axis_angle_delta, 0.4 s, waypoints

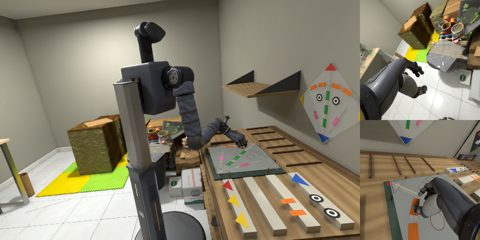R 444 -354 898, 36 -12 -93, 0 -99 12, 15, tips 15 26 124, 15 69 125, 6 44 74, -10 40 66, -21 39 59. L 401 440 1109, 0 0 -100, 0 -100 0, 33, tips 15 -23 125, 24 -71 126, 6 -71 125, -10 -40 66, -21 -39 59. Base. Camera -591 -859 1427, 67 69 -27, 69 -72 -11

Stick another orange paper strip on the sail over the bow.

right position: 0.4 -2.6 -0.4; rotation: -0.66 -0.63 -0.42 0.1; gripper: 1.6; thumb: 0.0 -0.1 0.0; index: 0.0 0.0 0.0; middle: 0.0 0.0 0.0; ring: 0.0 0.0 0.0; little: 0.0 0.0 0.0
left position: 0.0 0.0 0.0; gripper: 3.3; thumb: 0.0 0.0 0.0; index: 0.0 0.0 0.0; middle: 0.0 0.0 0.0; ring: 0.0 0.0 0.0; little: 0.0 0.0 0.0
base: 0.0 0.0 0.0
